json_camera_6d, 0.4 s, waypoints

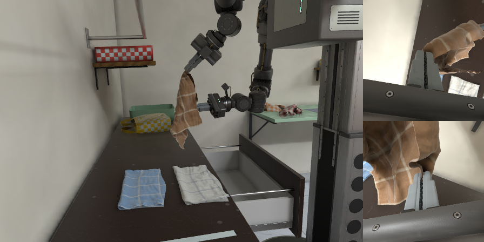R 56 -55 1083, -98 13 -18, -22 -70 68, 2. L 26 -199 957, -66 61 43, 74 64 22, 2. Base. Camera 1162, -4 -98 -20
{"right": {"position": [0.056, -0.055, 1.083], "rotation": [0.031, -0.704, -0.709, -0.219, -0.697, 0.683], "gripper": 0.002}, "left": {"position": [0.026, -0.199, 0.957], "rotation": [0.138, -0.467, 0.873, 0.738, 0.637, 0.224], "gripper": 0.002}, "base": [0.000, 0.000, 0.000]}

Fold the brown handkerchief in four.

{"right": {"position": [0.059, -0.076, 1.111], "rotation": [0.066, -0.546, -0.835, -0.360, -0.794, 0.491], "gripper": 0.003}, "left": {"position": [0.042, -0.181, 0.951], "rotation": [0.156, -0.489, 0.858, 0.747, 0.626, 0.221], "gripper": 0.003}, "base": [0.000, 0.000, 0.000]}
